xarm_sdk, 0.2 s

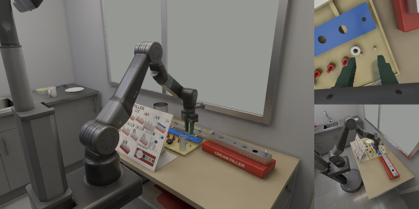R 636 5 102, 0 -1 -100, -29 -96 1, 37. Base. Camera -298 -728 665, 65 70 -32, 73 -69 -2
arm.set_servo_cartesian([636.2, 4.8, 101.7, 179.6, -0.2, -16.8])
arm.set_gripper_position(288)
base.move(0.0, 0.0, 0.0)

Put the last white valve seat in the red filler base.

arm.set_servo_cartesian([639.3, 30.2, 65.8, 180.0, 0.0, -12.8])
